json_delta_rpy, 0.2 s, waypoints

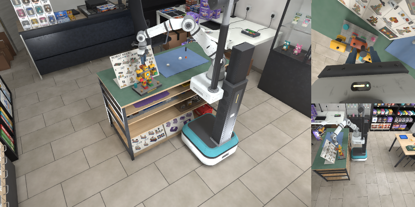R 424 506 250, 0 -1 -100, 61 -79 1, 39. Base. Camera -994 1189 1120, 66 -36 -65, -51 -86 -4

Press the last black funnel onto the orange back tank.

{"arm": {"position": {"x": 0.1, "y": 0.1, "z": 7.7}}, "base": {"forward": 0.2, "left": 0.0, "turn_left": 0.0}}
